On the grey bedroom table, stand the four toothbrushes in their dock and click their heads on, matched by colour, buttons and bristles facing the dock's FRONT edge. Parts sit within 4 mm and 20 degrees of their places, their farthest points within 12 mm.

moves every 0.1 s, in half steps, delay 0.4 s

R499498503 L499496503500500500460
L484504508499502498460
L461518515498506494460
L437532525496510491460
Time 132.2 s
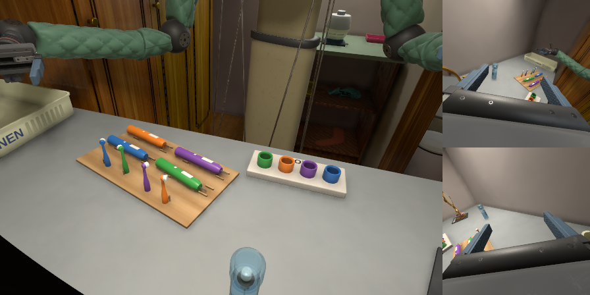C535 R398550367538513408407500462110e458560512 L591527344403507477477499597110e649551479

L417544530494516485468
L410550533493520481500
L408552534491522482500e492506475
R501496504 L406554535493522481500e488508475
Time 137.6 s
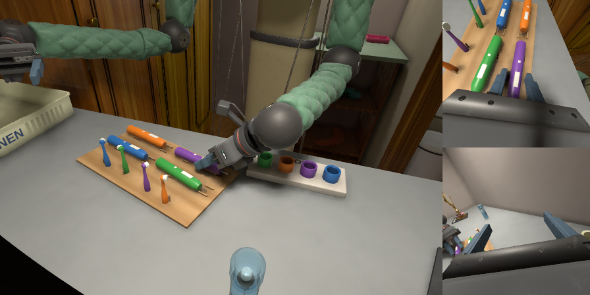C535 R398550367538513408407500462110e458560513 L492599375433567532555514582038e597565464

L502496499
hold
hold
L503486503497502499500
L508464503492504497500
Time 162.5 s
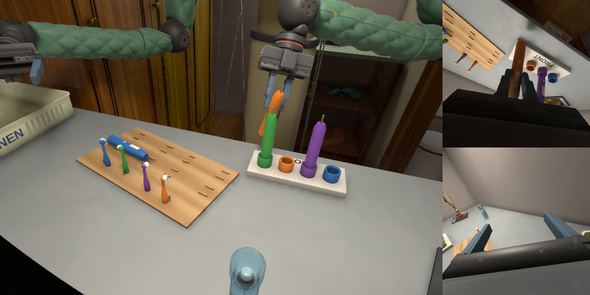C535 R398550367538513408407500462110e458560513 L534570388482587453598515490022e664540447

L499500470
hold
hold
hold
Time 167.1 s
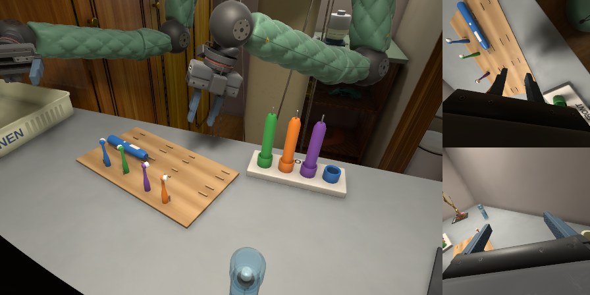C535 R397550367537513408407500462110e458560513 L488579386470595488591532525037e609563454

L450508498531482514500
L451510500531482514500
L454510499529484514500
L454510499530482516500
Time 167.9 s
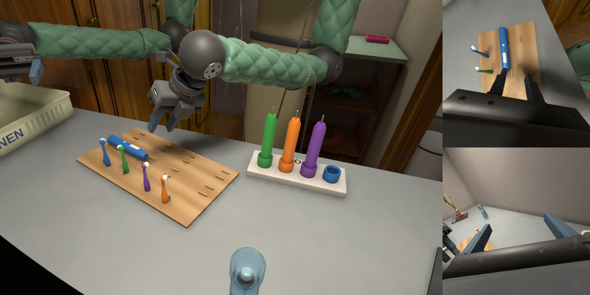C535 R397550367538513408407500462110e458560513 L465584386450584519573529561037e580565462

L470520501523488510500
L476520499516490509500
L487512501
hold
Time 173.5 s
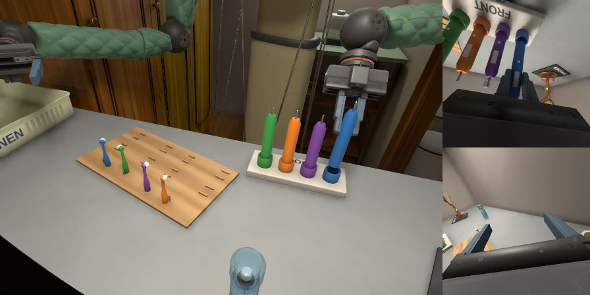C535 R398550367538513408407500462110e458559513 L565570364483576437596499473022e690516448

L500520500
L499520503
L500522504
L500524504
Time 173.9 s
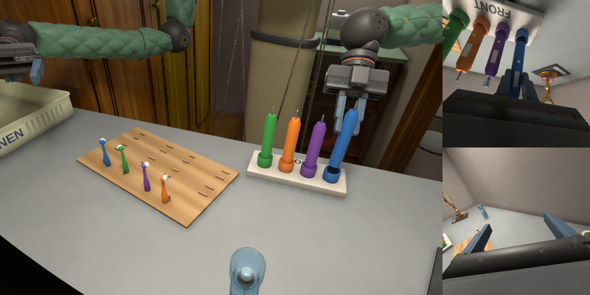C535 R398550367538513408407500462110e458559513 L565570365483576437596500473022e690516448

L499520503
L499514503500500500515
L501508502
hold
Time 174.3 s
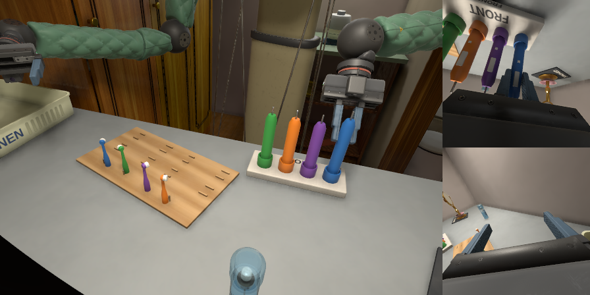C535 R398550367538513408407500462110e458559513 L565575364483576437596499473022e689518449

hold
hold
hold
hold
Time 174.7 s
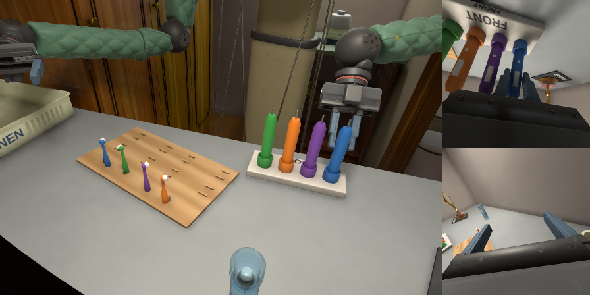C535 R398550367538513408407500462110e458559513 L565579364483576437596499473037e688519451

hold
hold
hold
L500494506
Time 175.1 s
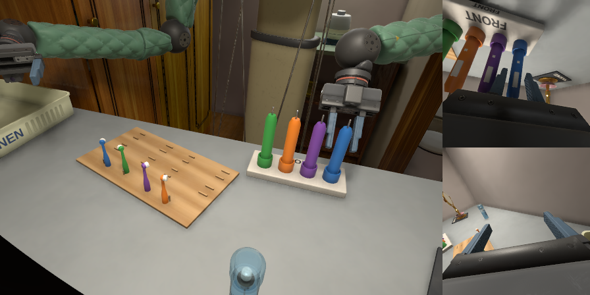C535 R398550367538513408407500462110e458559513 L565579364483576437596499473037e688519451

L504486526e509492505
L508476553e516486519
L496472577496504501500e514490535
L477476595494508502490e506504547
L454484597493510503500e486524551
L437494591493512503500e470540548
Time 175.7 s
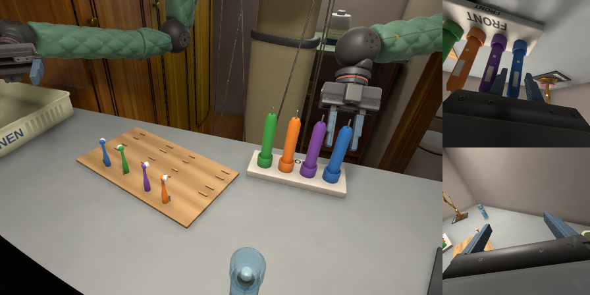C535 R398550367538513408407500462110e458559513 L565578366483576437596499473037e688519452

L420502576494512502500e451554541
L409506564494510502500e437564531
L402506534494508502500e425572510
L395506507497508503500
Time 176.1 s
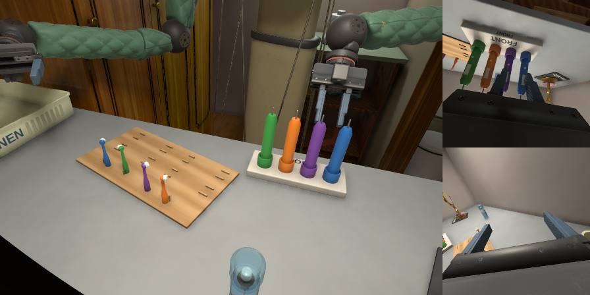C535 R398550367538513408407500462110e458560513 L561574384479573435595499468028e690519462

L393504480497510503500
L398502460497510503500
L405502445497508503500e412554440
L410502436496506501500e416546434
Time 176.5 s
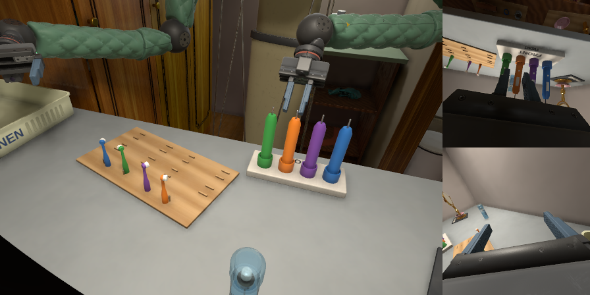C535 R398550367538513408407500462110e458559512 L543575396474570434592499462027e678531469

L416502434496506501500e418538433
L418504433497506503500e419532435
L417508432497506503500e419528437
L416512430496506501500e418524438
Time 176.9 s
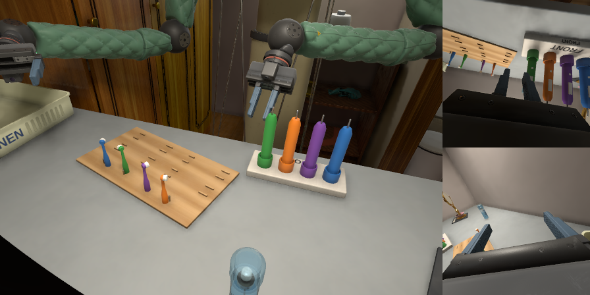C535 R398550367538513408407500462110e458560512 L521577388468568434590500456027e659545461

L420518433496506501500e419520442
L420522433496506501500e418518444
L424528433e419514448
L431530439498504501500
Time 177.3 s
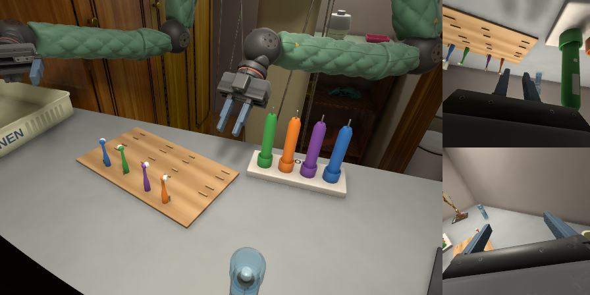C535 R398550367537513408407500462110e458560513 L503578374465566434588500453027e642552449

L447530452
L462524468
L483512485501502502500
L494500496
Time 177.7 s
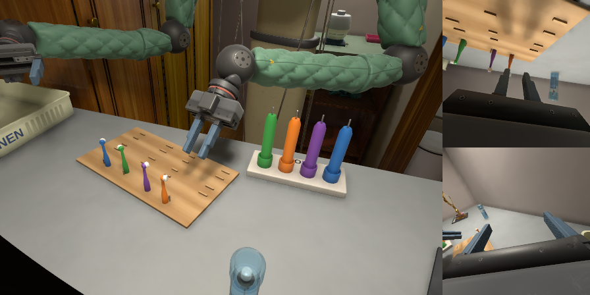C535 R398550367537513408407500462110e458560513 L486584359462564433586499450027e626556438

hold
hold
hold
hold
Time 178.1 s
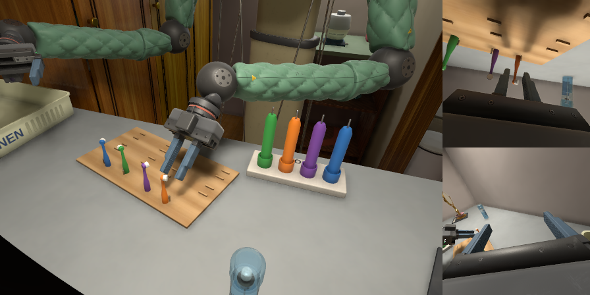C535 R398550367538513408407500462110e458560513 L478589351460564434586500448027e617557433

hold
L503498501
hold
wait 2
L495508493
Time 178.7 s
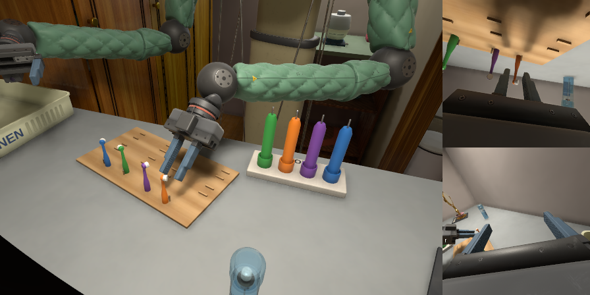C535 R398550367538513408407500462110e458560513 L478589351460564434585500448027e617557433

L490516487
L486518482
L489514483
L489510483
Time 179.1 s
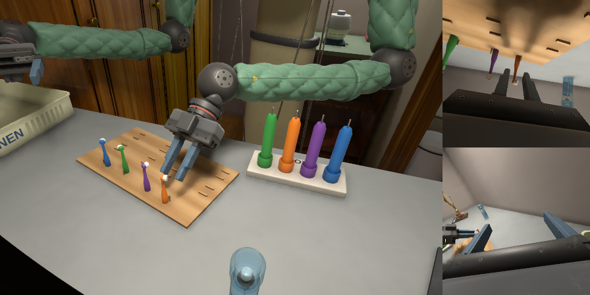C535 R398550367538513408407500462110e458560513 L478589350460564434585500448027e617557433

L492504486
L494498491
L499498498
hold
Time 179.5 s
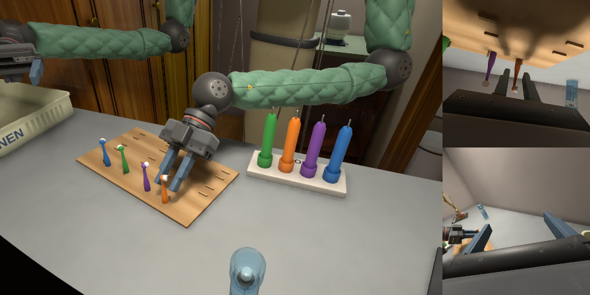C535 R398550367538513408407500462110e458560513 L475593346460564434585500448027e614557432

L501498504500500500473
hold
hold
hold
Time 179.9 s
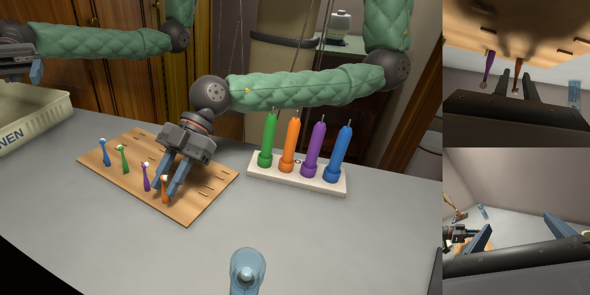C535 R398550367538513408407500462110e458560513 L474594344460564434585500448027e612557431

L501492502
L503472501500498500500e495498487
L508448503500492500500e494498490
L523436508498480501500
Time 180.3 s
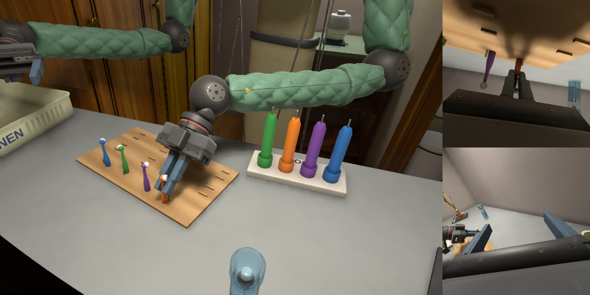C535 R398550367538513408407500462110e458560513 L474594345460564434585500448010e612557431

L540438514498470501500
L550446519499464498500
L553450520499462498500
L556456521500460500500
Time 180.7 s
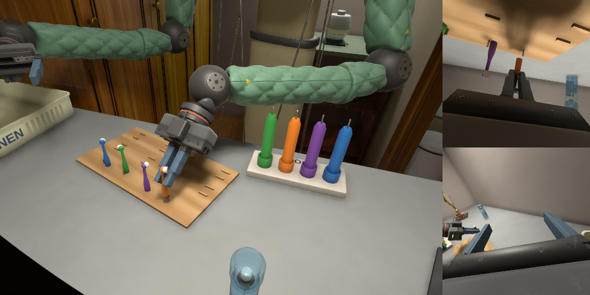C535 R398550367538513408407500462110e458560513 L475587345462564433587500451010e613557430

L558458522500460500500e473514547
L561458523499460498500e474512543
L561460523499460498500e473512541
L562462525500460500500e471512541
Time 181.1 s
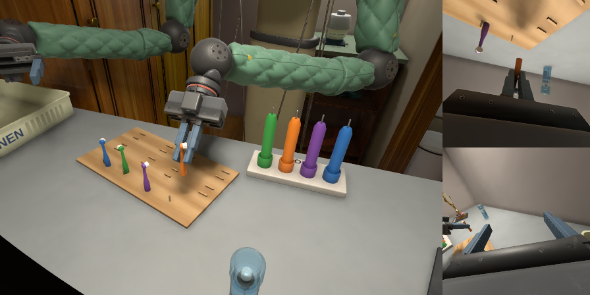C535 R398550367538513408407500462110e458560513 L485577348481564425597500475010e610560440

L563462524498460501500
L565462528497460499500
L563464529499462498500
L563464529500462500500
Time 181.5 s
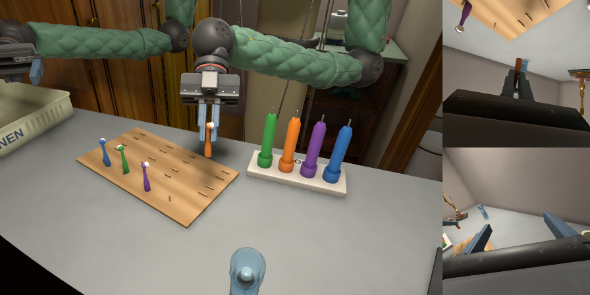C535 R397550367538513408407500462110e458560513 L498569353502564423600500503010e606563450

L565466528500460500500
L565466528499460498500e447506555
L565466528499460498500e421506583
L566468530500460500500e402500601
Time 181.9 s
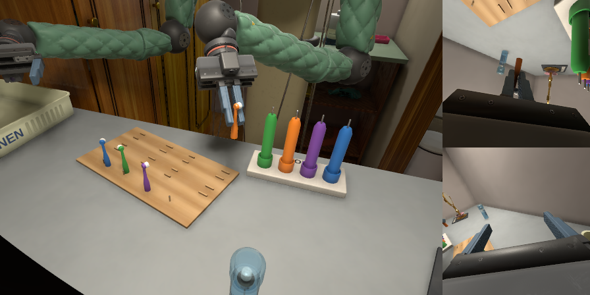C535 R397550367538513408407500462110e458560513 L511561359523564426596500529010e602564460

L566470530499460498500e400494595
L567474529499462498500e425492562
L564482526499464498500
L559492518499472498500
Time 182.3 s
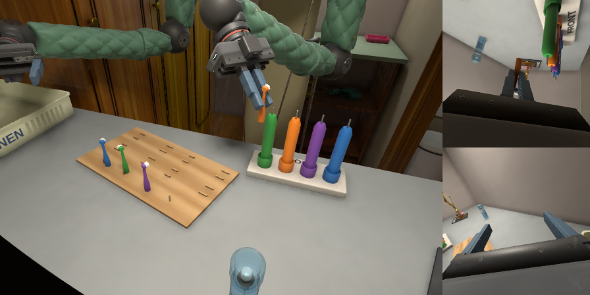C535 R398550367538513408407500462110e458560513 L524555364542564436584500555010e593566473

L549500511500480500500
L530502505500490500500
hold
hold
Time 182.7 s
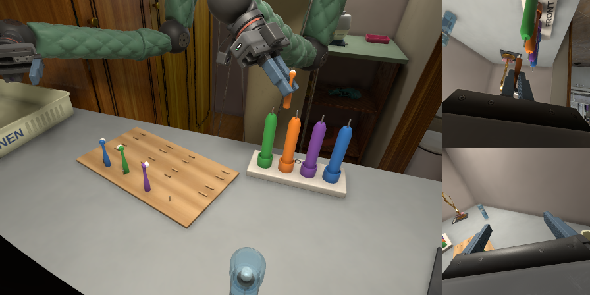C535 R397550367538513408407500462110e458560513 L537550370558564449566500575010e579564488

hold
L501502504501500502500
L503508503501500504500
L503514503
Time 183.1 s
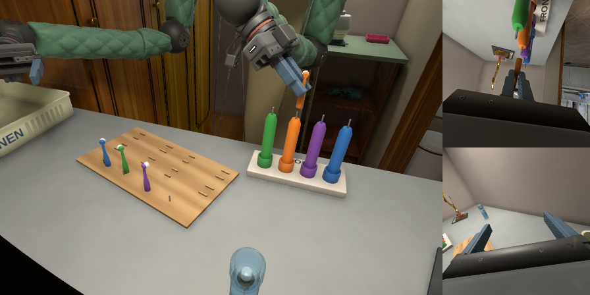C535 R397550367538513408407500462110e458560513 L542551371561563453562500579010e579564490

L504516500
L503520501
L503522501
L504526499
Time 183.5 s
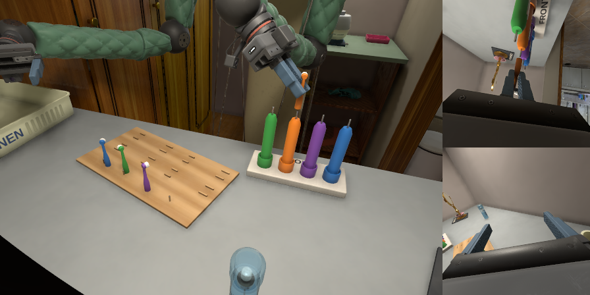C535 R397550367538513408407500462110e458560513 L542552371560564453562500579010e579564491

L506530498e509502496
L506524498
hold
hold
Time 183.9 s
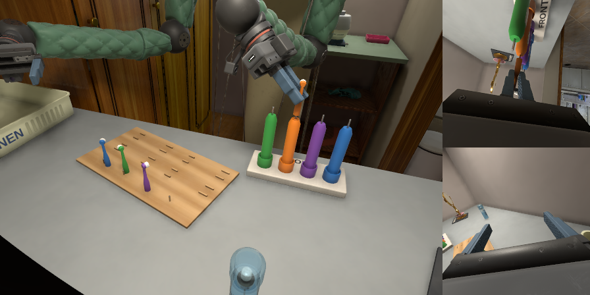C535 R397550367538513408407500462110e458560513 L542556371560564453562500579010e579564492

hold
L503506501
L503500501501500504517
L503500501
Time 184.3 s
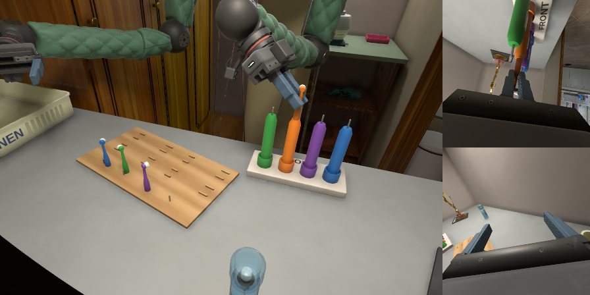C535 R397550367538513408407500462110e458559512 L542558371561563452562500579010e581564492

hold
hold
L500494504
L481486516500502500500e497500486
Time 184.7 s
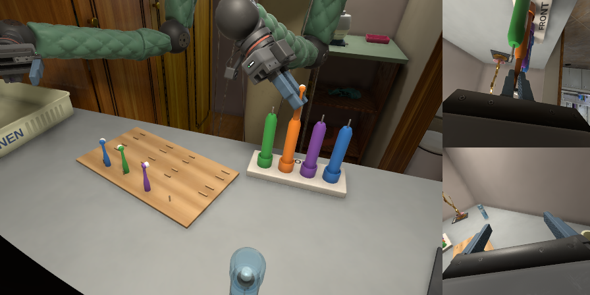C535 R397550367538513408407500462110e458560512 L542558371561564453561500579016e581564492

L458478529500504500500e493502483
L428482535500512500500e485500489
L404494534499522498500e482500488
L393506527499526498500e488502475
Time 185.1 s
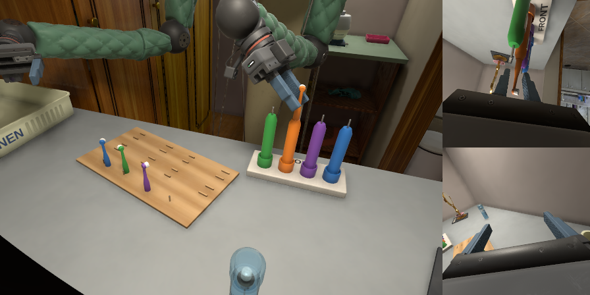C535 R397550367538513408407500462110e458560513 L541558371560565453562500579027e580564493

L390516522500526500500e481502473
L393520516500522500500e470502473
L388524516500520500500e466502462
L390526515500518500500e469502448
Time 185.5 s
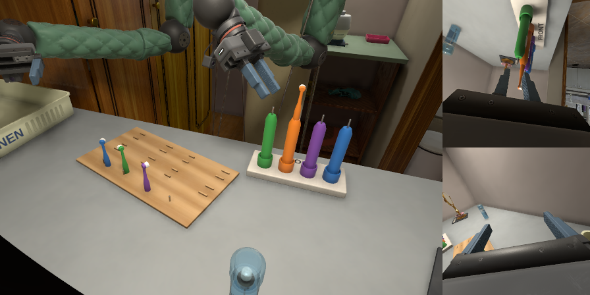C535 R397550367538513408407500462110e458560513 L524555378555564446570500571027e579564491

L391526513500516500500e463500444
L394526514500514500500e454498447
L392528515501512502500e448494445
L393528512501510502500e447492437
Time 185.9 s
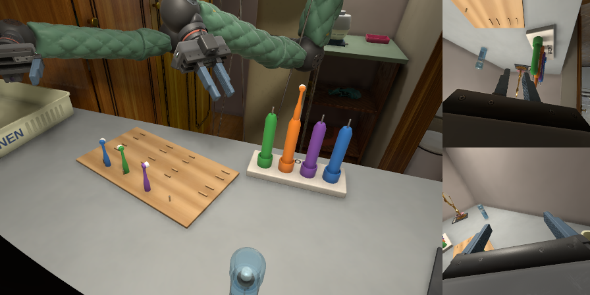C535 R397550367538513408407500462110e458560513 L500560382546563438580500560027e575564486

L392530508501510502500e446488422
L393534506501508502500e442486418
L396536504501506502500e440480408
L395540501501506502500e435474401
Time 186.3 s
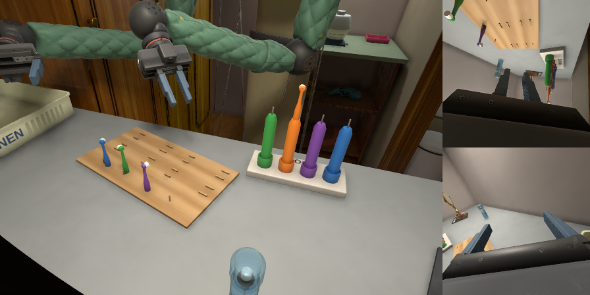C535 R397550367538513408407500462110e458560513 L477566385541563434585499552027e567564475

L398542493500506500500e430466405
L407550483e427462419
L421554475501504502500e431464439
L449550469e449472462
